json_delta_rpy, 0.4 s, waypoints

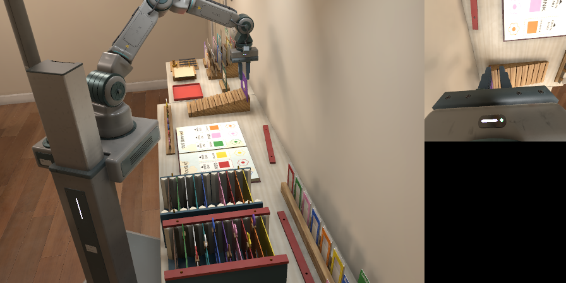R 540 -358 204, 0 0 -100, -47 88 0, 18. Base. Camera -982 -807 847, 79 32 -52, 34 -94 -5

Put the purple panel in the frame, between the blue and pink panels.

{"arm": {"position": {"x": 125.6, "y": 37.1, "z": -12.8}, "rotation": {"roll": 0.0, "pitch": -0.2, "yaw": 0.0}}}
